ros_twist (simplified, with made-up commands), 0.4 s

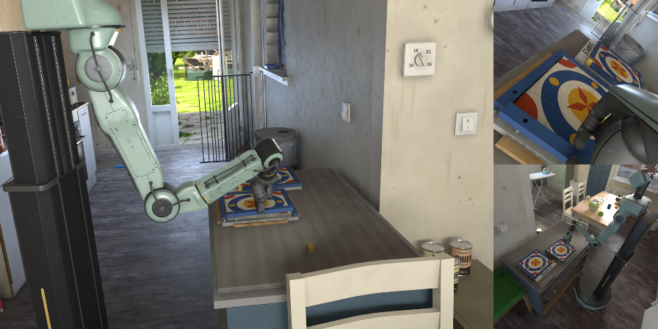R 466 224 55, -1 0 -100, -17 98 0, 4, tips 23 38 129, 24 70 131, 8 54 76, -14 52 68. Base. Camera 560 -1166 617, -9 96 -27, 100 8 -5

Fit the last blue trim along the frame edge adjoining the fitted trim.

twist: {linear: {x: -0.005, y: -0.003, z: -0.008}, angular: {x: -0.06, y: 0.12, z: -0.08}}
gripper: {position: 0.000}
thumb: {thumb_x: 0.000, thumb_y: 0.000, thumb_z: 0.000}
index: {index_x: 0.000, index_y: 0.000, index_z: 0.000}
middle: {middle_x: 0.000, middle_y: 0.000, middle_z: 0.000}
ring: {ring_x: 0.000, ring_y: 0.000, ring_z: 0.000}
cmd_vel: {linear: {x: 0.000, y: 0.000}, angular: {z: 0.000}}
